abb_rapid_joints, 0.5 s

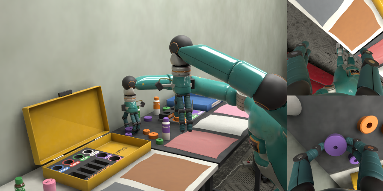R joints 115 72 -73 63 -85 94 78, 641 -377 17, 0 0 -100, -49 87 0, 51, tips 0 -34 145, 12 33 146, -12 34 146. L joints 159 71 -93 86 -58 108 -40, 502 208 247, 0 0 -100, 0 -100 0, 126, tips 0 75 145, 12 -74 147, -12 -74 147. Torso joints 305. Base. Camera 708 1255 597, -8 -97 -24, -100 9 -3
T_ROB_R: MoveAbsJ [115.4,71.6,-73.1,62.9,-84.8,94.5,78.5], vmax, fine, tool0;
T_ROB_R: g_MoveTo 50.7;
T_ROB_R: Set_thumb [0.0,-34.2,145.3];
T_ROB_R: Set_index [11.5,33.1,146.3];
T_ROB_R: Set_middle [-11.5,34.1,146.4];
T_ROB_L: MoveAbsJ [158.8,71.5,-92.8,86.3,-57.8,107.5,-39.7], vmax, fine, tool0;
T_ROB_L: g_MoveTo 126.1;
T_ROB_L: Set_thumb [0.0,75.1,145.4];
T_ROB_L: Set_index [11.5,-74.1,146.5];
T_ROB_L: Set_middle [-11.5,-74.1,146.5];
Set_torso [304.5];
Set_base [0.0,0.0,0.0];

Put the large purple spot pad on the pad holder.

T_ROB_R: MoveAbsJ [120.4,71.4,-75.1,60.4,-83.4,97.8,77.3], vmax, fine, tool0;
T_ROB_R: g_MoveTo 35.0;
T_ROB_R: Set_thumb [0.0,-30.4,145.3];
T_ROB_R: Set_index [11.5,30.7,146.5];
T_ROB_R: Set_middle [-11.5,30.2,146.4];
T_ROB_L: MoveAbsJ [158.7,71.4,-92.8,86.2,-57.8,107.4,-39.7], vmax, fine, tool0;
Set_base [-0.1,-0.1,0.0];
